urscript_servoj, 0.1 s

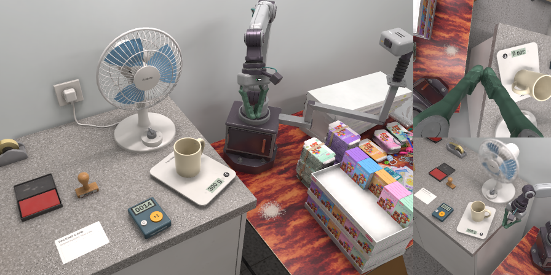R joints -1 -14 106 8 67 138, 325 36 176, 36 14 -92, 63 -76 13, 0. Camera 1225 142 845, -74 -20 -65, -27 96 1
servoj([-0.0245, -0.2461, 1.8424, 0.1401, 1.1737, 2.4170])
rq_move(255)

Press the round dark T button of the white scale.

servoj([0.0560, -0.1965, 1.9516, 0.2281, 0.9361, 2.4053])
rq_move(254)
